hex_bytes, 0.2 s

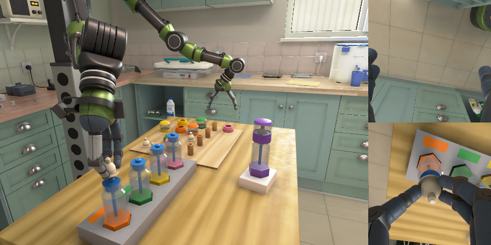R -153 233 416, 0 100 5, 3 -5 100, 19, tips 0 -18 145, 12 19 147, -12 18 147. L 203 367 1299, 0 100 0, -96 0 26, 126, tips 0 75 145, 12 -74 147, -12 -74 147. Base. Camera 1262, -1 33 94, 100 2 0

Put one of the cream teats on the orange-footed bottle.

7F680C7FA800800800F80800800800800800800800800800800800800800800800000800800800800800800800800800800800800
